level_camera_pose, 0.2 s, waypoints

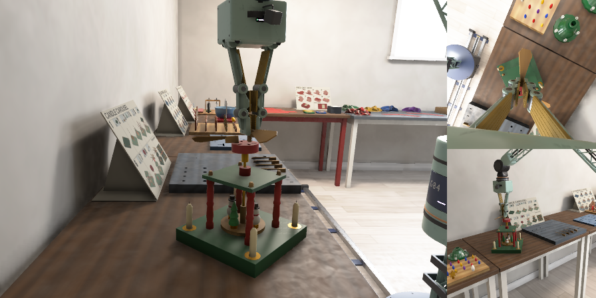R 59 104 692, 3 100 -4, -94 2 -35, 7. Camera 381, 1 22 97, 100 -3 0
R515526423503600496406502465007

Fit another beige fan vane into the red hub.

R515527423504600496406503465000
